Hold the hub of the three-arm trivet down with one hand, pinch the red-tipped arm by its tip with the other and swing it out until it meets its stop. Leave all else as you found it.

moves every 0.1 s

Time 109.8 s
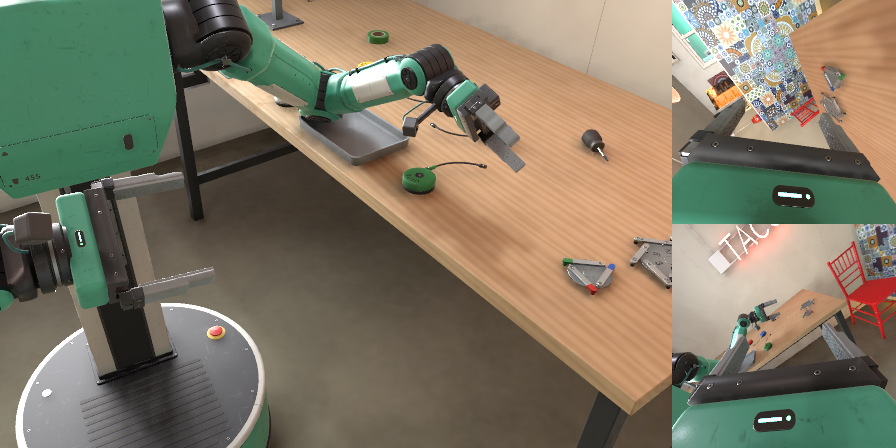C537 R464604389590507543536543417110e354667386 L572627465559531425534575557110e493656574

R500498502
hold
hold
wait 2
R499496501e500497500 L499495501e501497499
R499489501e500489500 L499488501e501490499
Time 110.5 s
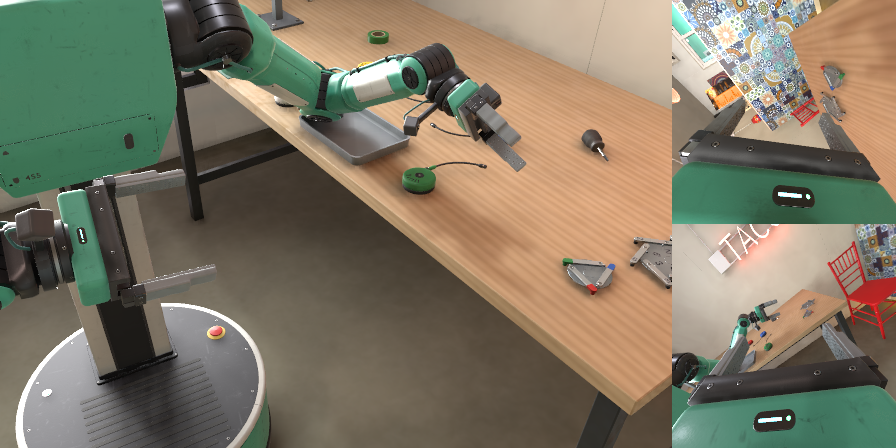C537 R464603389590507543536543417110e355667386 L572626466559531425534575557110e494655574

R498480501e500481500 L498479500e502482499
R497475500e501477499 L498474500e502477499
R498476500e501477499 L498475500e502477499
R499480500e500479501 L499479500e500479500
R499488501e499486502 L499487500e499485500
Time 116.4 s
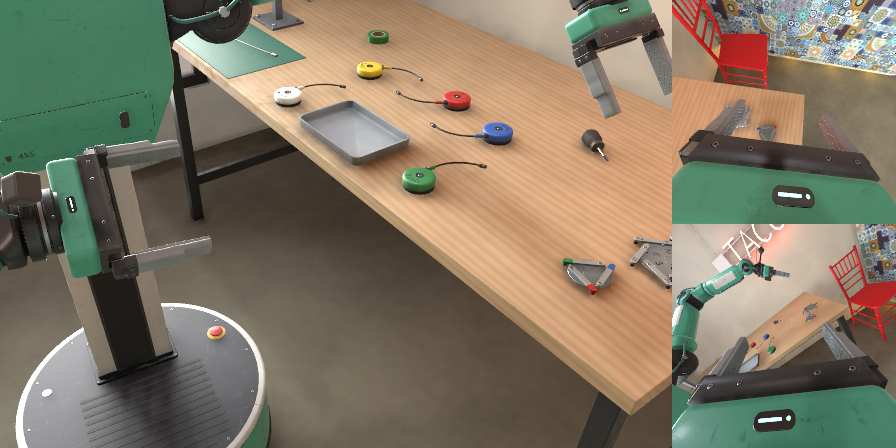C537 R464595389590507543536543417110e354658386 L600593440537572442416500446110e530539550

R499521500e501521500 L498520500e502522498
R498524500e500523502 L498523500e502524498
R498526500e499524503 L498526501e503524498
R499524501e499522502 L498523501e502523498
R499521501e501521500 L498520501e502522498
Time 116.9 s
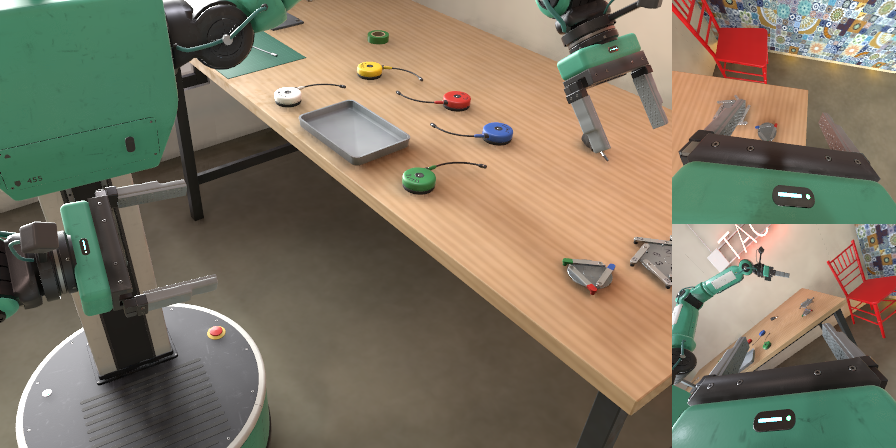C537 R464608389590507543536543417110e354670387 L600606440537572442416500446110e530550550

R498519500e501520499 L498518500e501522498
R498520500e501521499 L499520500e502523498
R499519500e502521499 L499519501e501523498
R499520501e502521499 L499520501e501523499
R499521501e501522500 L498520501e501523499
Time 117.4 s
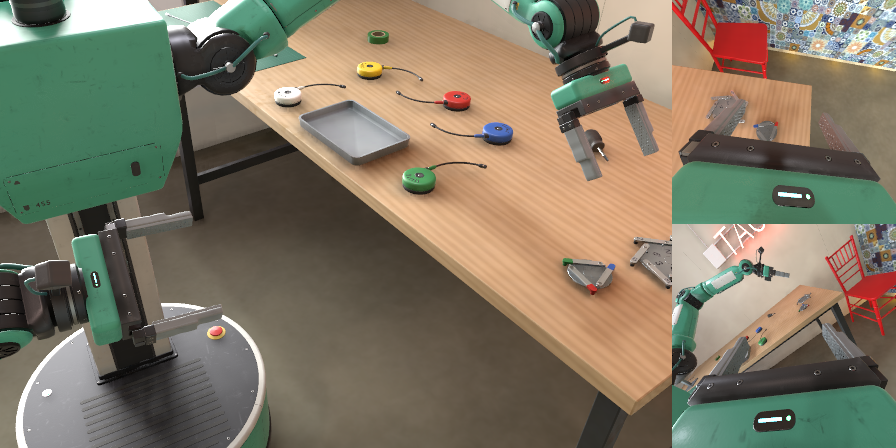C537 R464619389590507543536543417110e354681386 L600617440537572441416500446110e530562550

R498523501e500523501 L498522500e502524498
R498521500e501522500 L498520500e502523498
R498521500e501521500 L499520501e501523498
R499520500e501521499 L499519501e501523499
R499521501e501521500 L499520501e501523498
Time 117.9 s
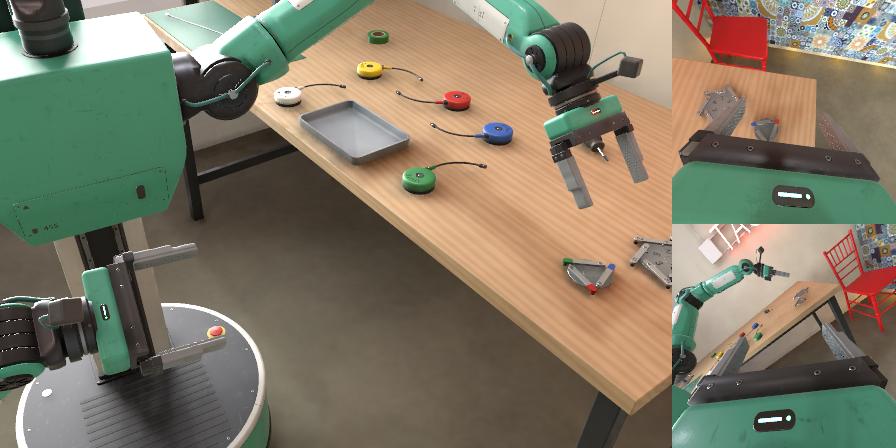C537 R464631389590507543536543417110e354693387 L600629440537572442416500446110e530573550

R499520501e501521499 L498520500e501522498
R499520501e501521500 L498520500e501523498
R499520500e501521500 L498520500e502523499
R499521500e500521501 L499520501e501522499
R498520500e500521500 L499519501e501521498
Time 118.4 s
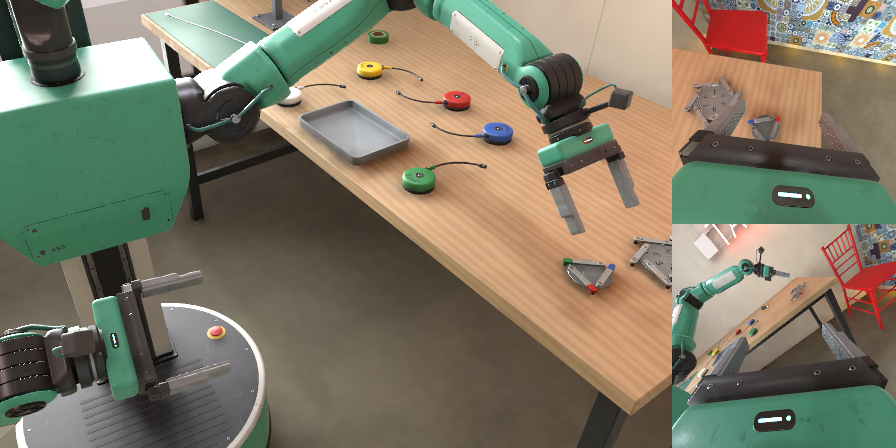C537 R464642389590507543536543417110e354704387 L600640440537572442416500446110e530585550

R498519501e501521499 L499518501e501522498
R499520501e501522500 L498520500e501523499
R499521500e501521500 L498520500e501523499
R499520500e501521500 L499520501e501522499
R499520500e501521500 L499519501e501522499
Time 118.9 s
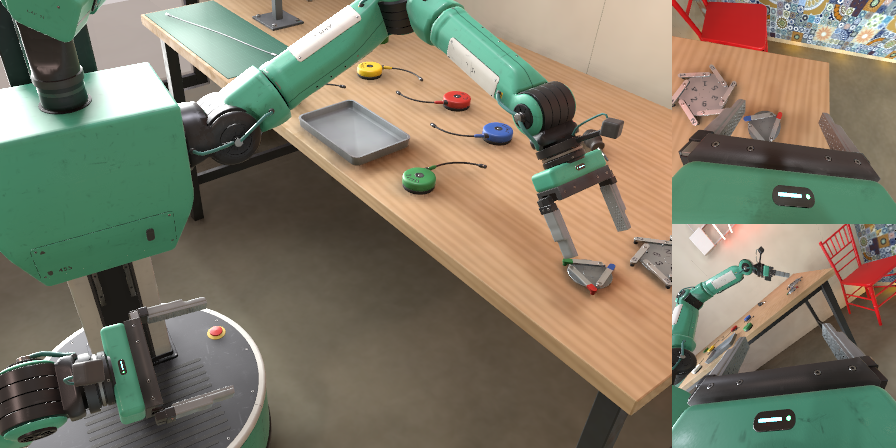C537 R464653389590507543536543417110e354716386 L600652440537572442416500446110e530596550

R499519501e501520499 L499518501e501522499
R499517501e502519498 L499516500e501522499
R498511500e503515497 L499511500e500518499
R498507500e502510498 L498506500e500511499
L498501501e501505499
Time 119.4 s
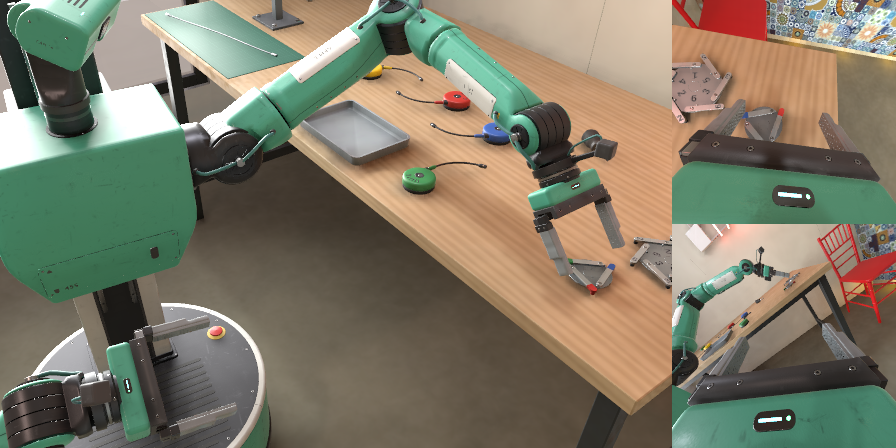C537 R464661389590507543536543417110e355724386 L600659440537572441416500446110e530605550

Le501501499
L499500501
hold
hold
R505500507503500501460 L499499501500500500484
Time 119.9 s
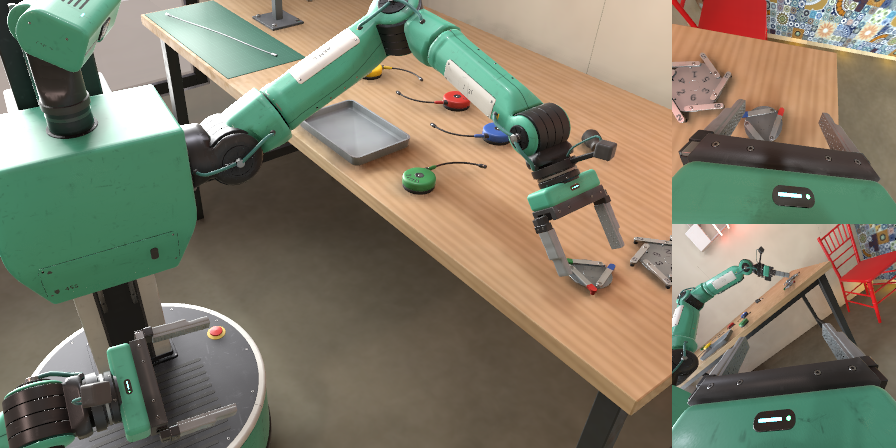C537 R464661389590507543536543417110e354725386 L600659440537572442416500446110e530605550

R513500514506499503460 L499499502500499500500
R522501522509498505460 L500500504500497500500
R527502528512498506460 L501500504500497500500
R532502534514498508466 L501500505500496499500
R535502537515498509500e535501516 L501500506500496500500
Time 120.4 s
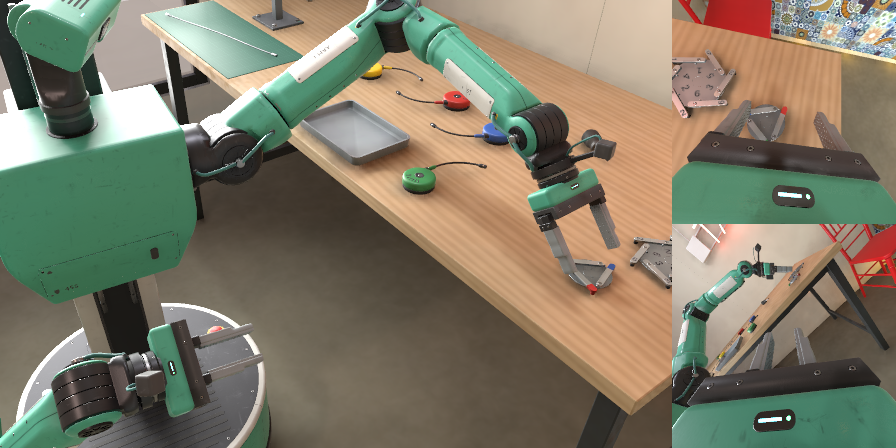C537 R476662401588508547533561428028e365724389 L601660442540572443418500442094e529603550

R537502538516498509500 L500500505501496500500
R537503538517498508500 L500500505501495500500
R537502537517498508500 L500500505500495500500
R537502538517497509500 L500500505500496500500
R537501539516497509500 L501501506500496500500
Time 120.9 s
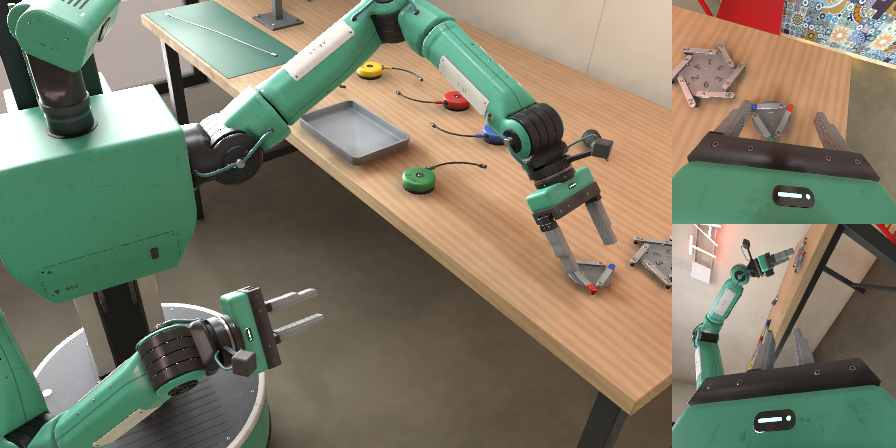C537 R497664421584507553524584452028e384724400 L602661444544573447423500436094e526598548

R537502538516498509500e528491513 L501501505500495500500
R537502538516498509500e523486504 L501501505500495500500
R537502538516498509500e521480495 L500501505501496500500
R537502538517498508500e521476490 L501502505500496500500
R535503537516498508500e522474490 L501502505500496500500
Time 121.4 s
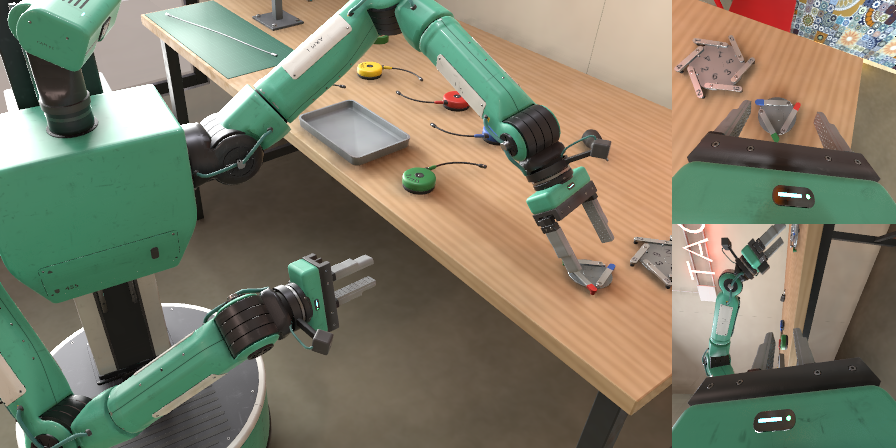C537 R517665441581503558511597480028e397716401 L603662447548573451429500430094e524593545

R531503531514498508500e521474492 L501503505500496500500
R525501526512498506500e518476494 L500503504500497499500
R518500518509499504500e514480494 L500503502500498499500
R511500512505499503500e510484494
R505500506e505490496 L499501500
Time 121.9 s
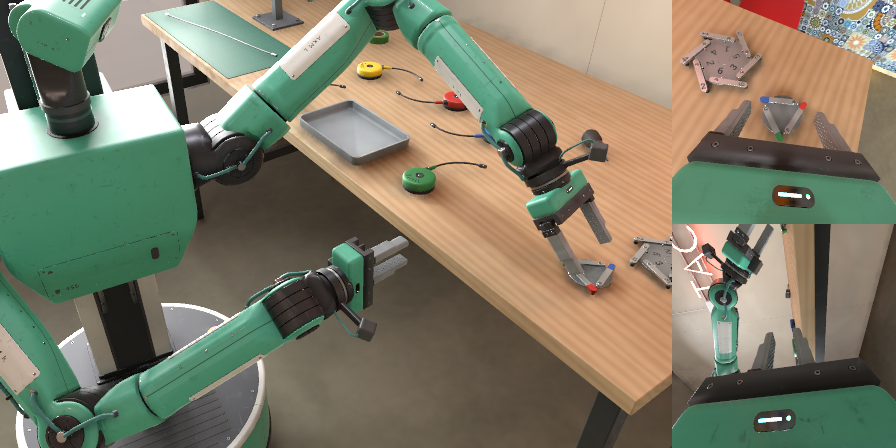C537 R530667454579500561500600499028e405705398 L604664448551573454432500426094e523590543

R501499502501500500500e502496499
hold
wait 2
L499498501
R498498500
hold
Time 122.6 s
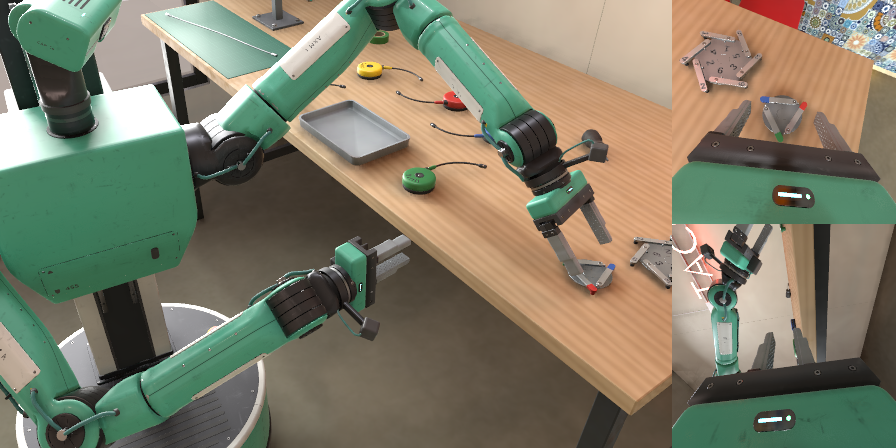C537 R530667454579500561500600500028e405704398 L604665448551573454432500426094e523590543

R498498500
hold
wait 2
L501505499501499501500
L502511497
L503514496501499501500
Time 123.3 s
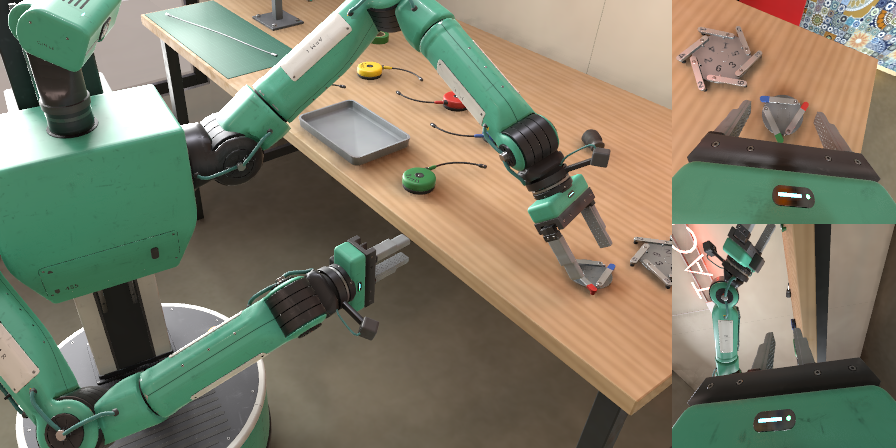C537 R530666454579500561500600500028e405704397 L604667448550574455433500426094e525591541

L502511497
L501507499500500501500
L500504499
L500501500500500500500
hold
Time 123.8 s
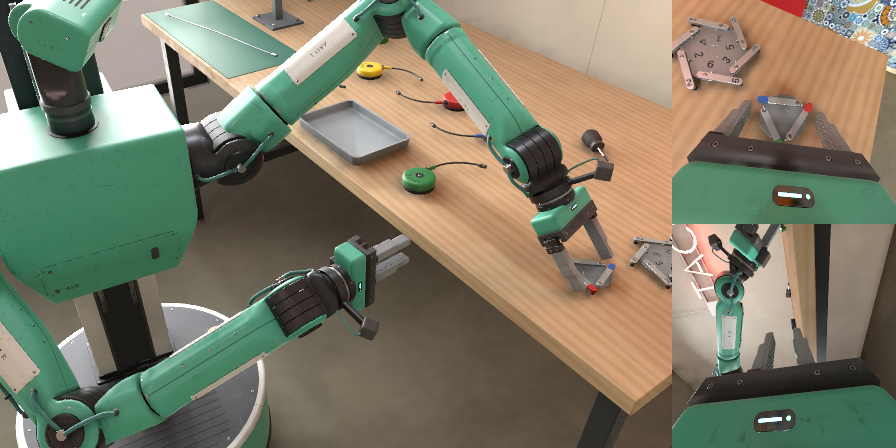C537 R530666454579500561500600500028e405704397 L606672446549575455433500426094e527592539

hold
L499499500500500500467
L499499500
hold
hold
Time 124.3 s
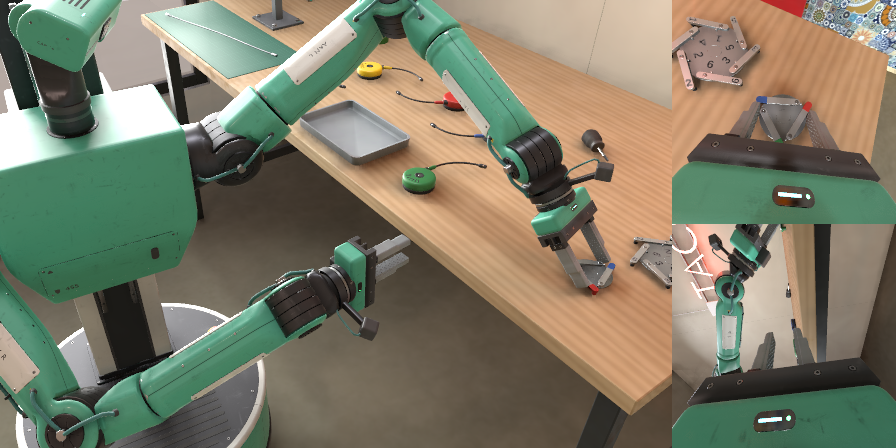C537 R530667454579500561500600500028e405704397 L606672446549575455433500426069e527592539

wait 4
L499498501
hold
hold
hold
L492492504500501500500
L483485507500502500500
L469480514500504499500
L457481519500505499500
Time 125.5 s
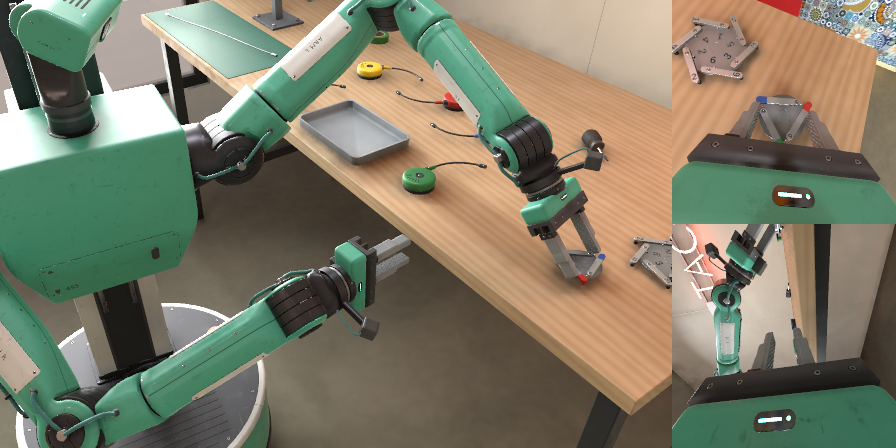C537 R530667454579500561500600500028e405704397 L599667449548575454431500428069e522590544

L450487522500506500500
L448493522500507501500
L448498522500507501500
L448501523500507500500e472500533
L448503523501507500500e474510538
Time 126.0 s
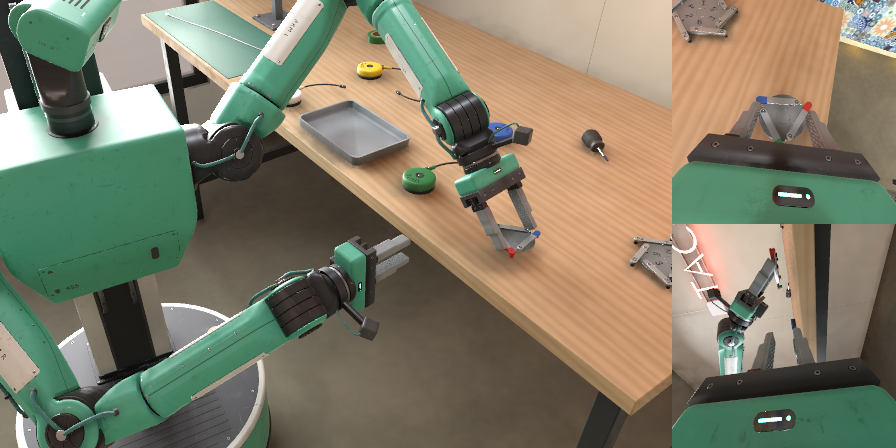C537 R530666454579500561500600500028e405704397 L573664461543574448423500436069e505585561

L449505523501506501500e478523544
L454507520500506501500e484531543
L462507516500505500500e486526534
L472507511500504500500e491521523
L481507507e497519516
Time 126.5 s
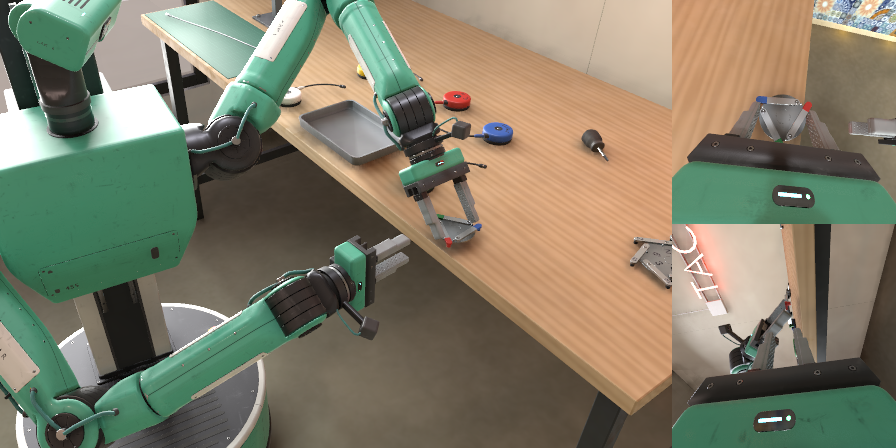C537 R530666454579500561500600500028e405704397 L552668470538574445417500444069e495596580

L490504504e501513509
R499499501 L496501502500501500500
L498499500
hold
hold
hold
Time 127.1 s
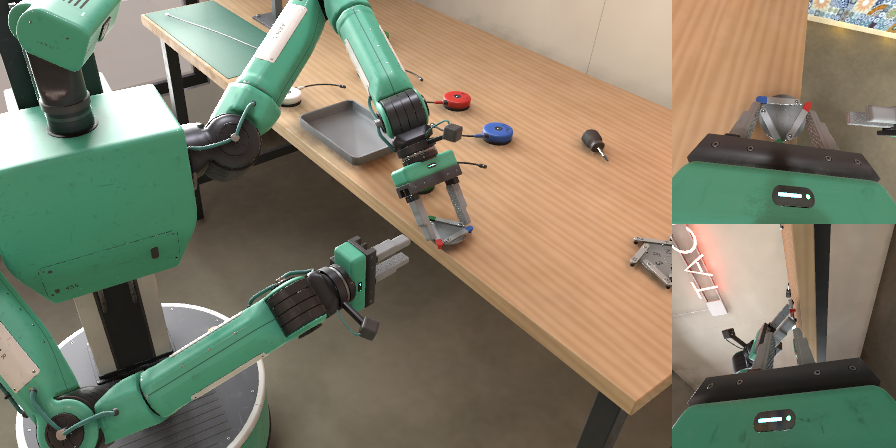C537 R530667454579500561500600500028e405704397 L550670471537574444417500445069e495599583

L498501502500498500500
L497504502500497500500
L497504502
L499503501
hold
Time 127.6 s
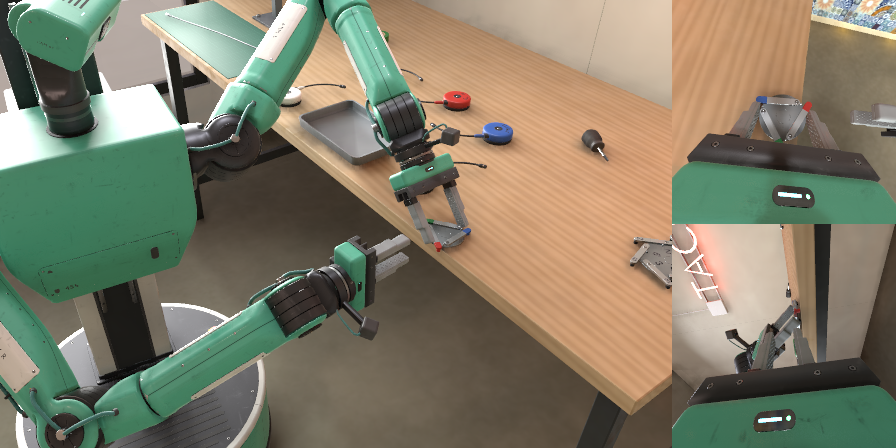C537 R530666454579500561500600500028e405704397 L550672472538575445418500443069e495598582

L499500500500500500515
hold
hold
hold
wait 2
R501501501 L499493500
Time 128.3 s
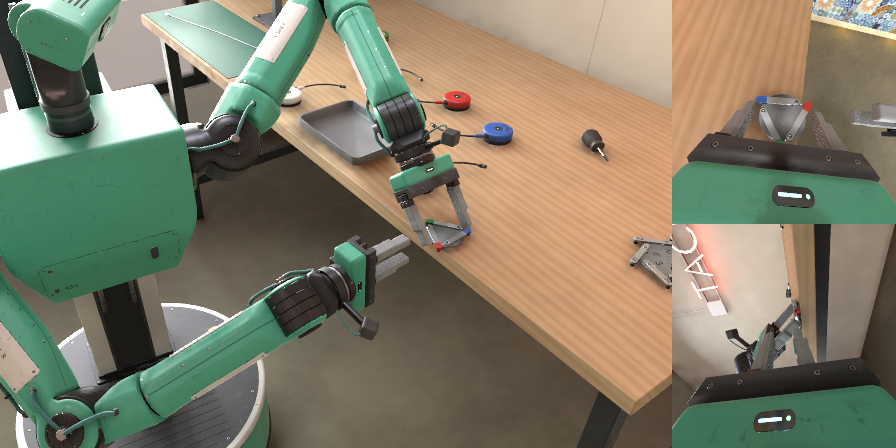C537 R530667454579500561500600500028e405704397 L549672471538575445418500443084e495598582

R504504502500501500500 L499487501
R508507504500502500500 L498480502500502499500
R509508505 L498478502500505499500
R506506504e504489494 L499485501
Re501476478 L499494500500502500500
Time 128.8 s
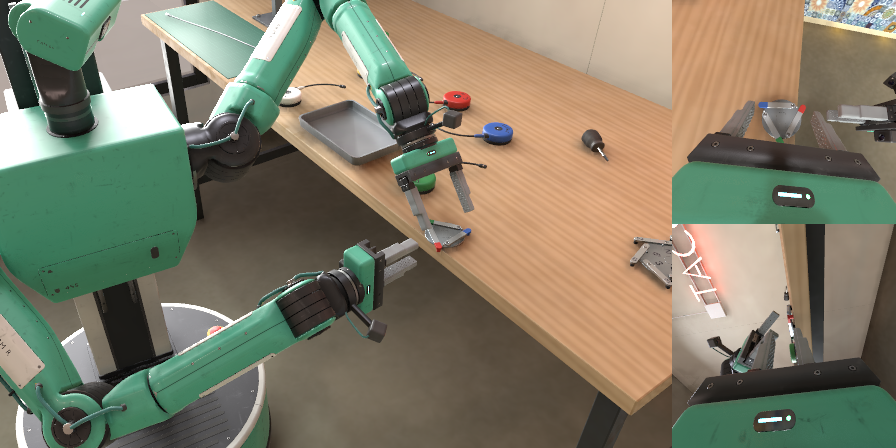C537 R534670456580500560500600500028e407703399 L549664472536574444416500446084e492600585

R499500499e500469472 L498498500500501500500
Re500469476
Re501470480 L499499501
Re501472484
R499500501e502476488 L499499500500500500460
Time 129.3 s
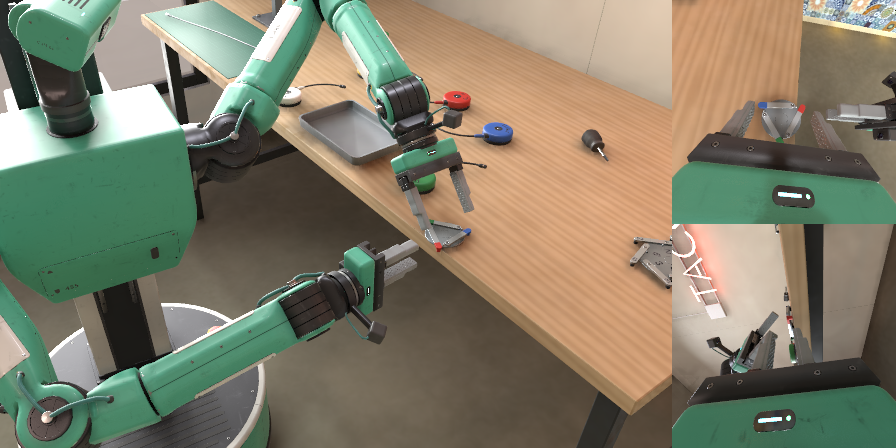C537 R534670455580499560500600500028e407687386 L549664472535574443415500447084e492601585

R503502503499501501500e505485497 L498495502499505500460
R509506505e508499508 L497492504499511499460
R512506507500501500500e510505513 L498495505499511499460
R511505508e510506514 L498503503499509499460
R509503506e508504512 L498505501500505500500
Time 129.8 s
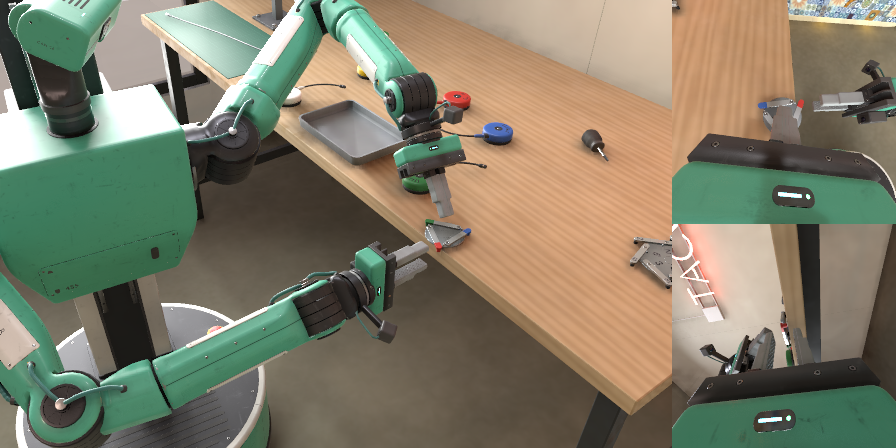C537 R539673458581500559500600500028e410685389 L549664473527573437408501461000e493610590

R507501506e507503510 L498501500500502500500
R503499503e505501506
Re502501503
R499498500
hold
L499500500
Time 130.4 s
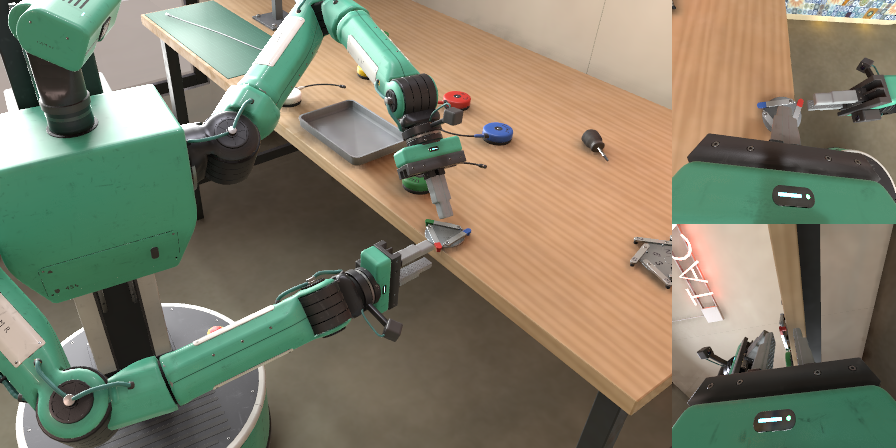C537 R541673459581500558500600500028e412685391 L549664473527573437408500461000e493611591

L500507497
L502517493
L502520494
L500518498
L498512500499501500500
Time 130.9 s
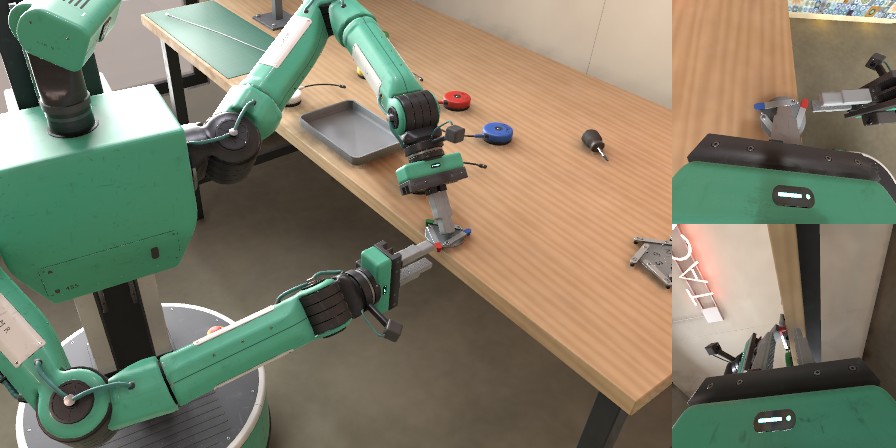C537 R541673459581500558500600500028e412685391 L550671471527573437408500461000e496610588

L498511501
hold
hold
hold
hold
L498511501503500502500
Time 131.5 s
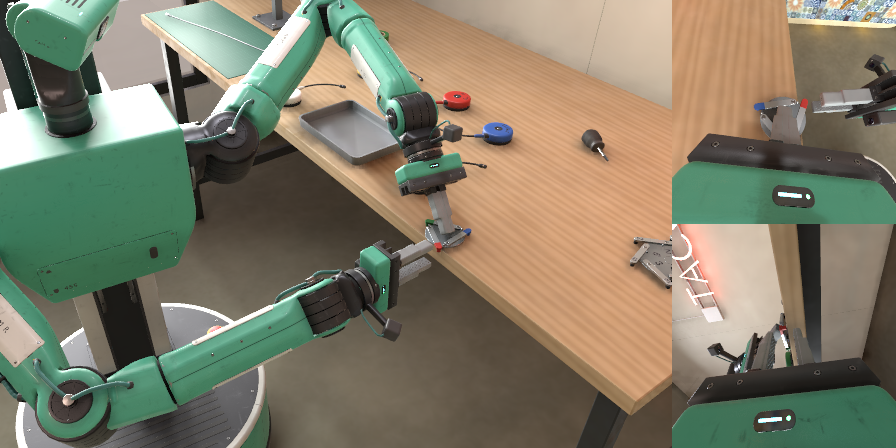C537 R541673459581500558500600500028e412685391 L550671471527571435408501462000e496611589

hold
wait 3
Re501490495
R501499501
R505499504
R509499507
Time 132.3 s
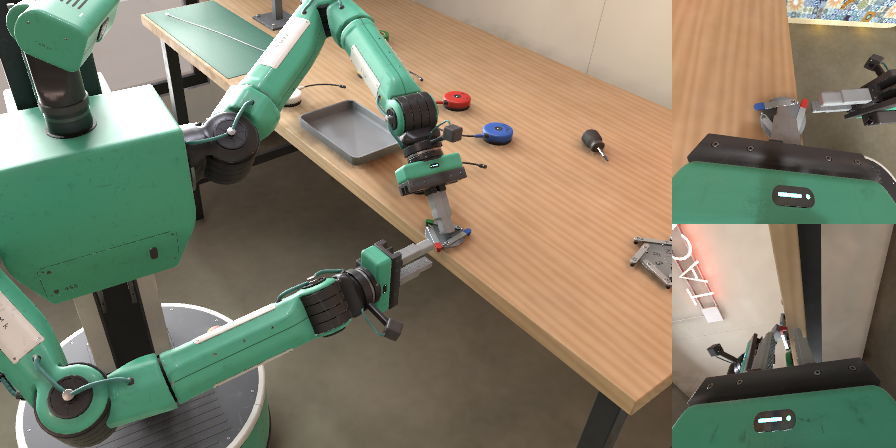C537 R542673460581500558500600500028e413683391 L550671471527571435408501462000e496611589

R511498507500501500500e510493509
R510498507
R508499505
R505500504
hold
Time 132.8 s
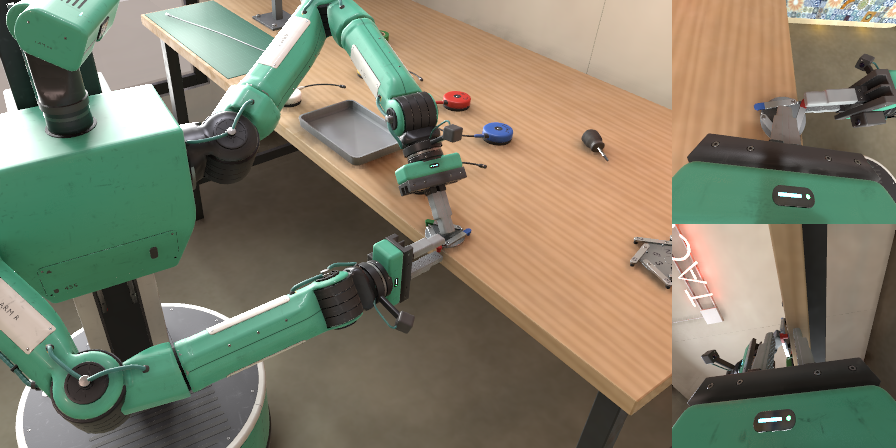C537 R546673463582500558500600500028e417682396 L550671471527571435408501462000e496611589

R501499500
hold
R500499500499500500497
hold
R499500500500500500497
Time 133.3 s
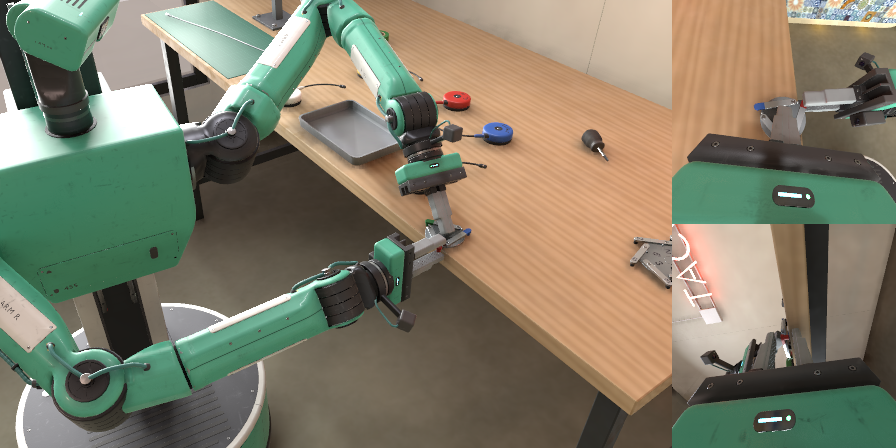C537 R547673463582500558500600499025e417681396 L550671471527571435408501462000e496611589

hold
R500500501500500500497
R500499501
R500499500500500500497
hold
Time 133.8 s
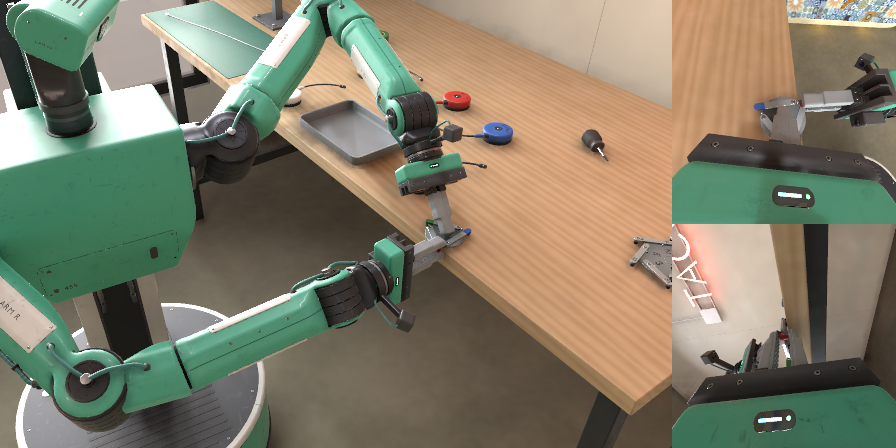C537 R547673463582500558500600500016e417681396 L550671471527571435408501462000e496611589

R500500500500500500497
hold
R499499501500500500497
hold
R499498501500500500497
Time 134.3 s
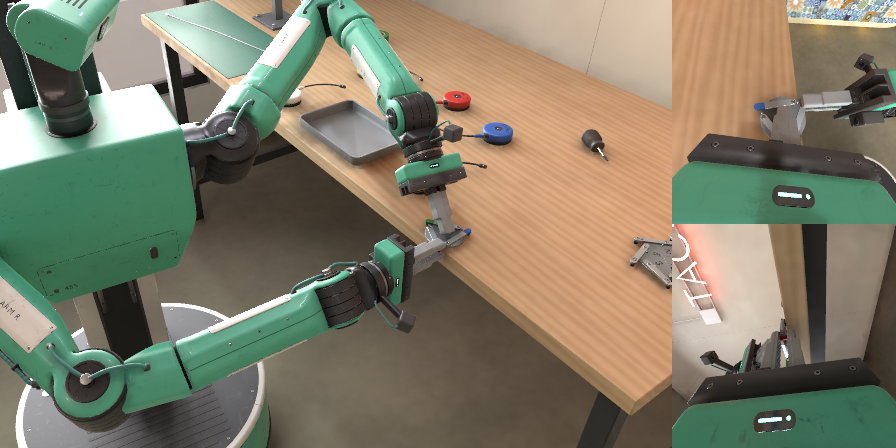C537 R547673463582500558500600500011e417681395 L550671471527571435408501462000e496611589

hold
hold
R496498500
R493498500
R489498500
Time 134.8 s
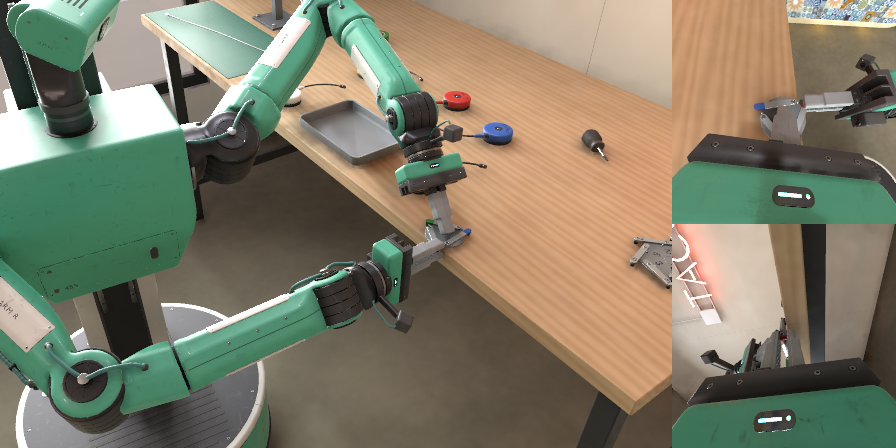C537 R546673462582501557499600500011e417680394 L550671471527571435408501462000e496611589

R486499501
R484499503
R483499504
R483499507
R484499508
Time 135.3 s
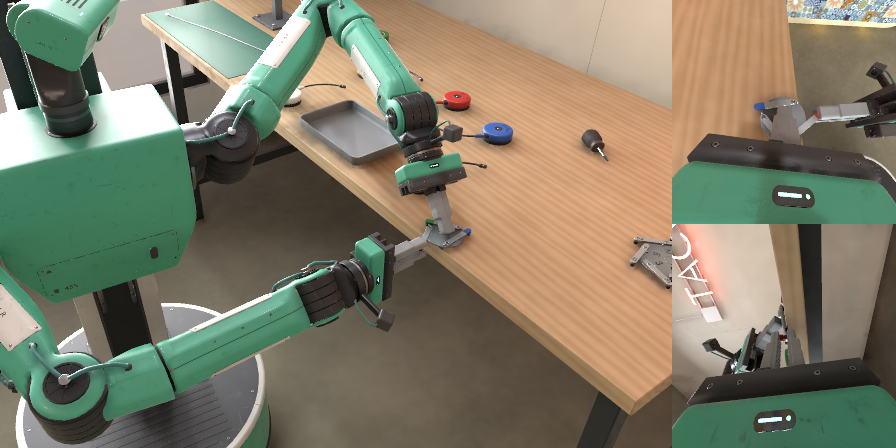C537 R539673464582500557500600500011e413674387 L550671471527571435408501462000e496611589

R485500510
R487500512
R488500513
R489500514
R491500516
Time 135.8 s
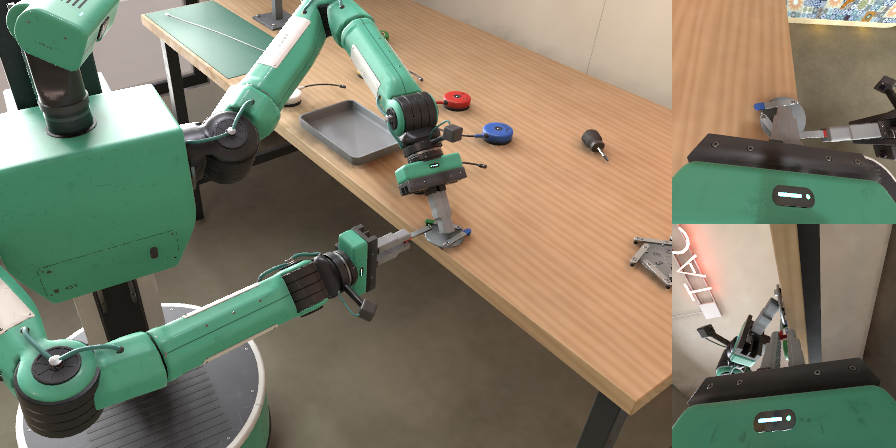C537 R532673470582500557500600500011e413664384 L550671471527571435408501462000e496611589

R493500517
R495500518
R497500518
R500500518
R502501518
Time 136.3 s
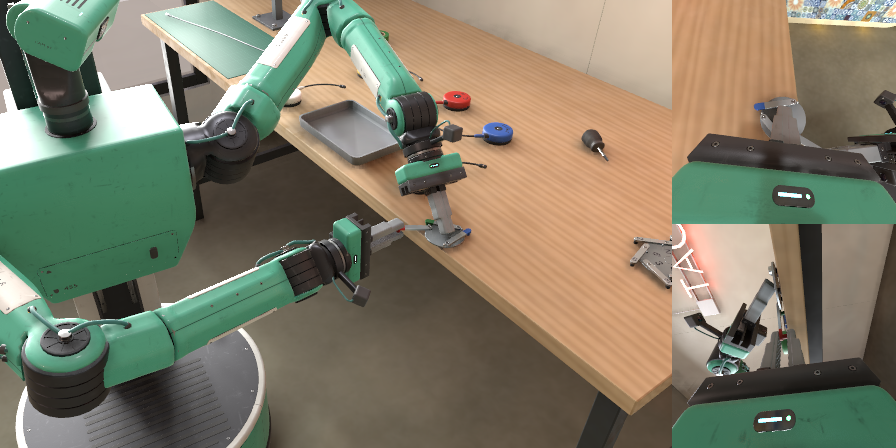C537 R531672478582500557500600500011e417658387 L550671471527571435408501462000e496611589

R503501516
R504501513
R503501509
R503501507
hold
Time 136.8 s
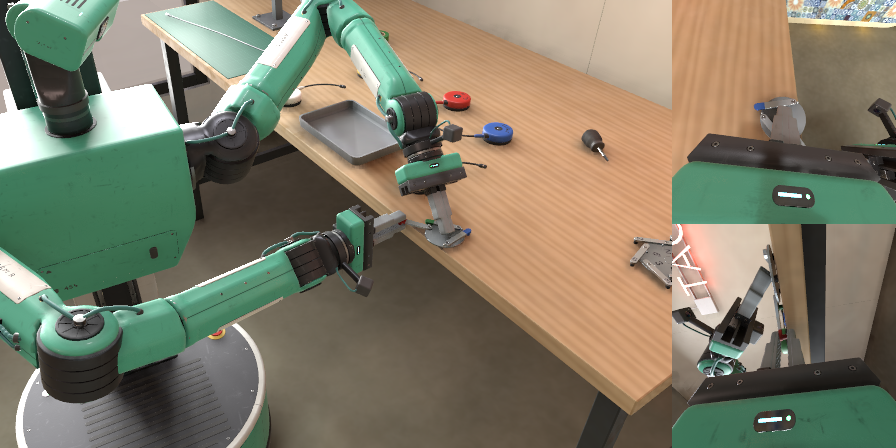C537 R532672483582500557500600500011e420656391 L550671471527571435408501462000e496611589

hold
hold
R501500502500499500505
hold
hold
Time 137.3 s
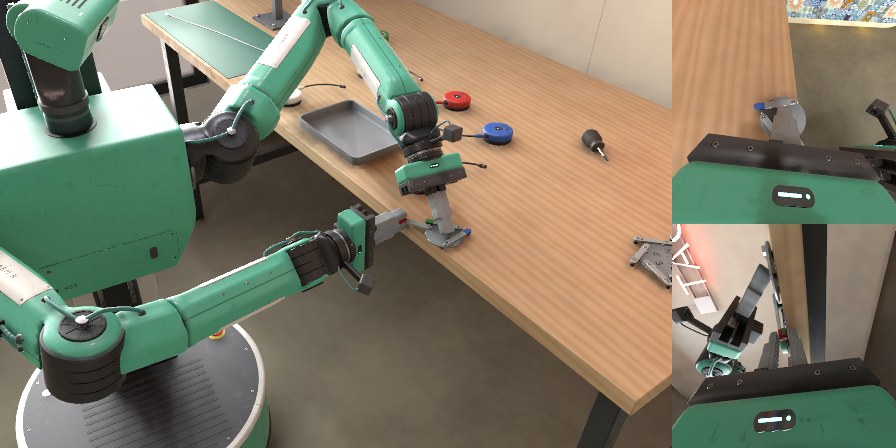C537 R533673484582500558500600500016e420657392 L550671471527571435408501462000e496611589

hold
R499500498
R497500494
R496499494500500500497
R498499496
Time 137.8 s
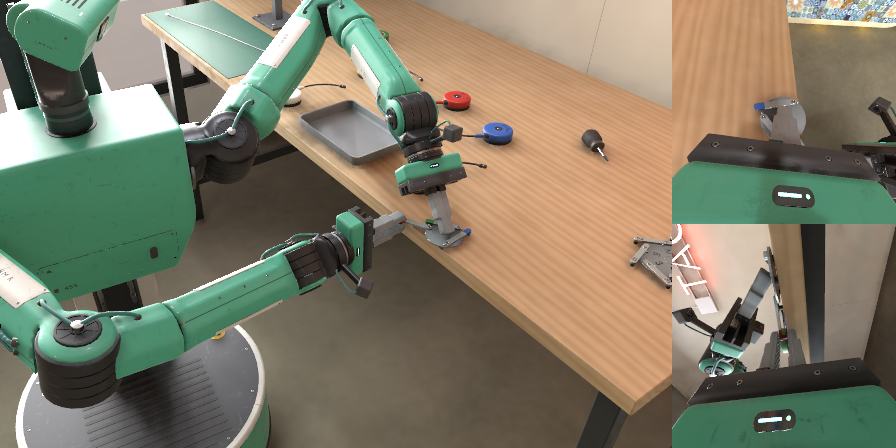C537 R532672482582500558500600500013e419658390 L550671471527571435408501462000e496611589

R500499500500500500497
hold
R500500500500500500497
hold
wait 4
R501501500
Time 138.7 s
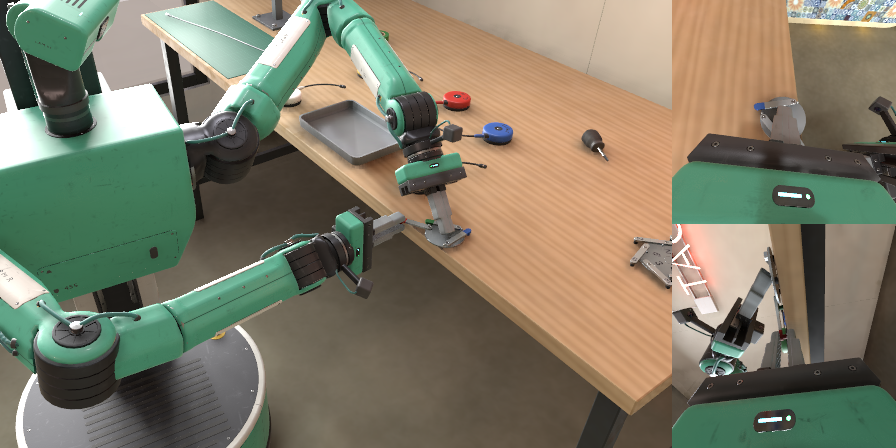C537 R532673482581500558500600500011e419658390 L550671471527571435408501462000e496611589

hold
hold
R502501502 L498512501
R503501503
R504501504
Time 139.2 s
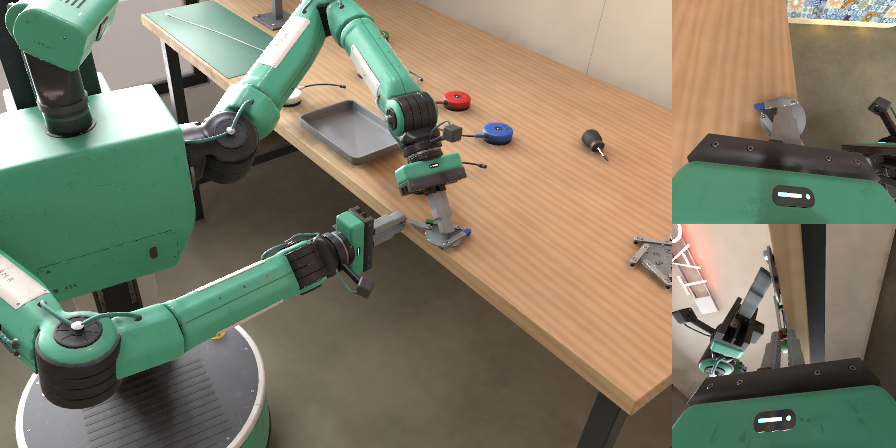C537 R532673482581500558500600500011e419659390 L550671471528571435408501462000e496611589

R503501504
hold
L498512500
R502501502
hold
R502501502500500501516
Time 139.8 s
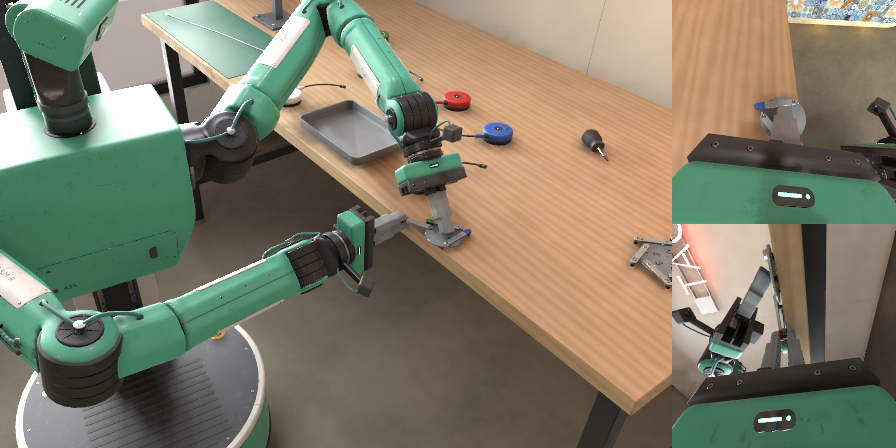C537 R532673483582500558500600500011e419659391 L550671471528571435408501462000e496611589

hold
hold
hold
R498499499 L498510501
R492499494 L498499501
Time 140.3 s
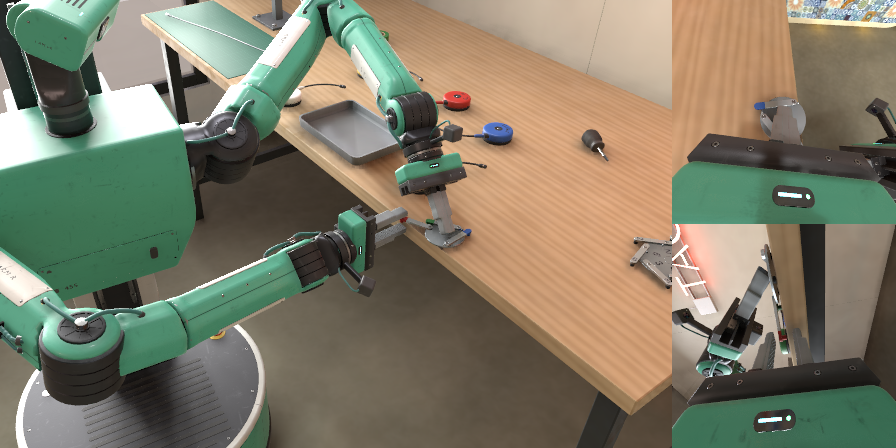C537 R532673483582500558499600500027e420658391 L550671471527571435408500462000e496611589

R485498488 L498486501503499502500
R476495480 L497477501502497501500
R469492473499500499534e476489472 L496475503501493500540
R468491469e471491470 L495483505501489500540e488480496
R470490468e469495471 L496492505501487501540e491479495
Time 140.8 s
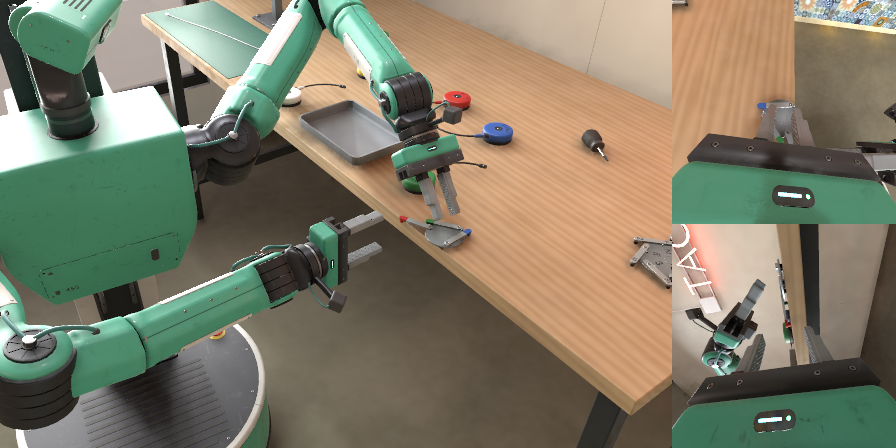C537 R519670470582500558500600499061e409653379 L549662473533574441413500451034e492607588

R474488470e470499474 L497500505501488500540e496486496
R478491473e472502478 L498507504500491500540e500496497
R483491479e478502484 L499505502500496500532e502499498
R487492484e483503488
R492496491e491502494
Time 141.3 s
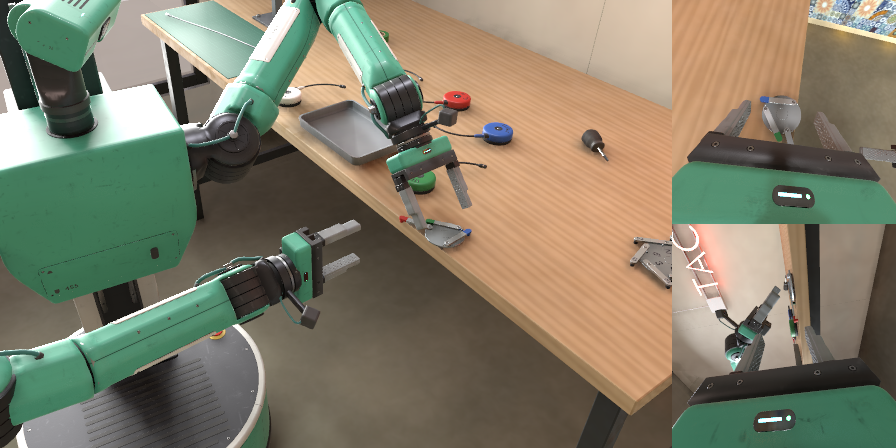C537 R510665458582500558500600499061e396651368 L548664474539574445418500442095e491603587

hold
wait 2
R499499500
hold
R498498500
hold
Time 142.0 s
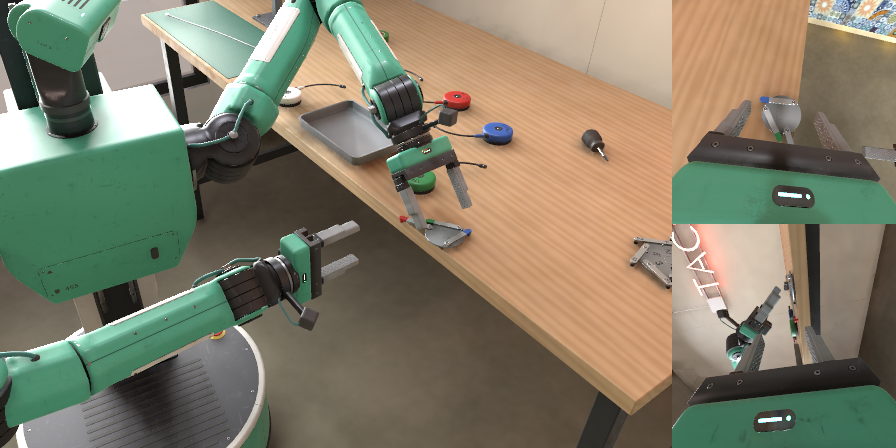C537 R510665458582500558500600499061e395651367 L548664474539574445418500442095e491603587

hold
hold
L500506499
L502513497
L502516496
